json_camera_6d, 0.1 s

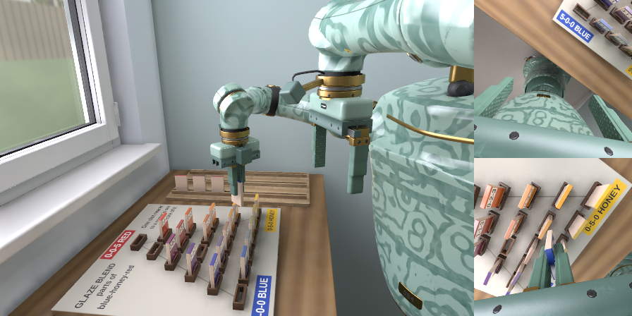R 0 76 816, 4 95 32, 82 -21 53, 7. L 157 21 536, 4 95 30, -20 -29 93, 110. Base. Camera 466, -4 -95 -31
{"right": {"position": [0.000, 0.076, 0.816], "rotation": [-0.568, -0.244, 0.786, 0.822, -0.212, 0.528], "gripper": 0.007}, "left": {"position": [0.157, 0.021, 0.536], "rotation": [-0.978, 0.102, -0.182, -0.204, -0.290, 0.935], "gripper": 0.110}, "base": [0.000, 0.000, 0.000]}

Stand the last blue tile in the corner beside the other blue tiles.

{"right": {"position": [0.000, 0.094, 0.762], "rotation": [-0.447, -0.253, 0.858, 0.894, -0.173, 0.414], "gripper": 0.000}, "left": {"position": [0.157, 0.021, 0.535], "rotation": [-0.978, 0.102, -0.181, -0.204, -0.291, 0.935], "gripper": 0.110}, "base": [0.000, 0.000, 0.000]}
